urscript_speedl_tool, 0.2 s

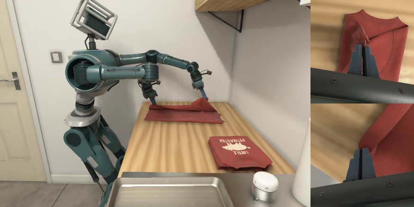R -15 439 1322, 30 89 35, 60 11 -79, 3. L 318 373 1241, 41 91 -8, -20 1 -98, 4. Base. Camera 1329, 0 32 95, 100 1 0

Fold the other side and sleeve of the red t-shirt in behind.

speedl(in_tool([-0.022, 0.021, 0.004, -0.06, -0.06, 0.28]), a=5) # right
rq_move(242) # right
speedl(in_tool([-0.017, 0.066, 0.042, -0.09, 0.05, 0.21]), a=5) # left
rq_move(242) # left
set_base([0.000, 0.000, 0.00])
